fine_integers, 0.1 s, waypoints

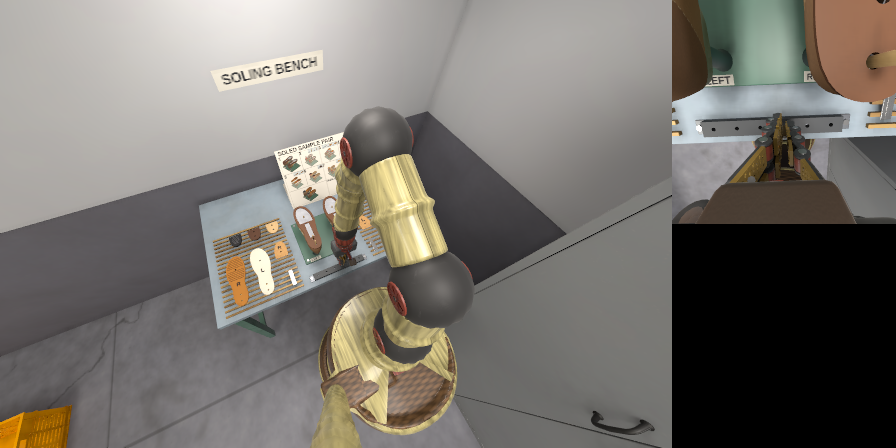R 373 -24 40, 0 0 -100, -1 -100 0, 5. Base. Camera 39 163 956, 48 -22 -85, -41 -91 0
37337,-2377,4014,31399,-95,38,455,0,0,0

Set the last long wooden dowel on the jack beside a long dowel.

37337,-2377,5014,31405,-1,-15,0,59,-10,-11
